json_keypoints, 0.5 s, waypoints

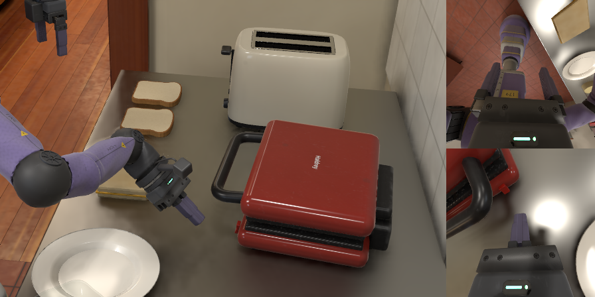R 330 -431 42, 39 -63 -67, -92 -33 -22, 0. L 274 -46 253, 0 0 -100, 0 -100 0, 68. Camera -310 -1195 819, 57 63 -53, 76 -65 5
{"right": {"points": [283.7, -354.9, 121.8, 339.7, -427.8, 44.0, 321.3, -434.3, 39.5]}, "left": {"points": [274.2, -45.9, 373.4, 274.0, -89.7, 253.3, 274.0, -1.7, 253.5]}}

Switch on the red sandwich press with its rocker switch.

{"right": {"points": [295.9, -361.1, 86.3, 364.8, -440.7, 27.9, 348.2, -452.4, 27.9]}, "left": {"points": [274.4, -45.6, 373.2, 274.2, -89.5, 253.2, 274.3, -1.5, 253.3]}}
